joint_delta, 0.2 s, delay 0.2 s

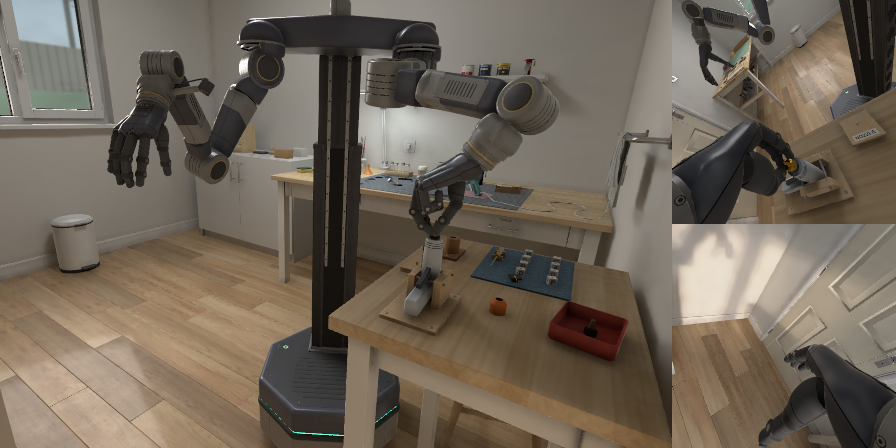R joints 57 35 -37 110 32 -98 -2, 473 -339 211, 0 0 -100, 100 0 0, 96, tips 15 -12 123, 21 106 124, 4 106 125, -13 107 122, -28 104 102. L joints -15 81 94 49 -64 -112 -145, 543 198 148, 0 -1 -100, 38 92 -1, 0, tips 5 -44 120, 24 -59 125, 6 -52 122, -10 -43 56, -22 -42 51. Torso joints 629. Base. Camera 1178 46 335, -96 -3 -28, -4 100 3

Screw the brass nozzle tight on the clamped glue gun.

R497504500499501497504500 L462523550630526564607509t507510503i500496501m500497500r500501500l501500500 T498 B500500500
